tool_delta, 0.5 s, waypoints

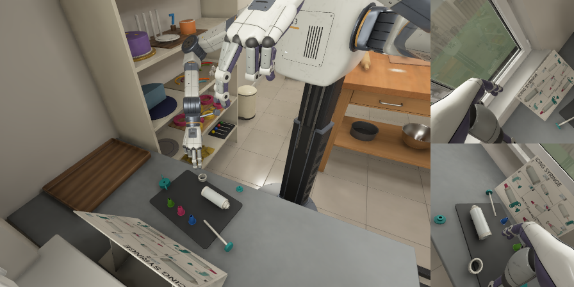R -112 637 685, 0 100 0, -3 0 -100, 96, tips 15 -12 123, 23 105 124, 6 106 125, -10 40 66, -21 39 59. L 45 159 341, 0 100 0, 76 0 65, 96, tips 15 12 123, 24 -105 124, 6 -106 125, -10 -40 66, -21 -39 60. Camera 787, -4 64 77, 100 6 0

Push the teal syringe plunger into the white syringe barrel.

R501502578500500514465t500521501i501480501m500476500r500500500l500500500 Lt500500500i499500500m500500500r500500500l500500500
